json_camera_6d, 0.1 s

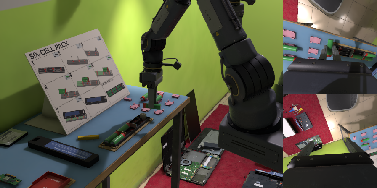R 357 -242 1659, 0 93 37, -70 27 -67, 110. L 39 34 1473, -1 97 26, -29 24 -93, 17. Base. Camera 637, 0 -93 -37
{"right": {"position": [0.357, -0.242, 1.659], "rotation": [0.718, 0.256, -0.648, -0.697, 0.266, -0.666], "gripper": 0.110}, "left": {"position": [0.039, 0.034, 1.473], "rotation": [0.958, 0.080, -0.276, -0.288, 0.242, -0.927], "gripper": 0.017}, "base": [0.000, 0.000, 0.000]}

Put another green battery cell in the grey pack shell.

{"right": {"position": [0.358, -0.242, 1.659], "rotation": [0.718, 0.257, -0.647, -0.697, 0.267, -0.666], "gripper": 0.110}, "left": {"position": [0.024, 0.044, 1.448], "rotation": [0.798, 0.190, -0.572, -0.600, 0.153, -0.785], "gripper": 0.000}, "base": [0.000, 0.000, 0.000]}
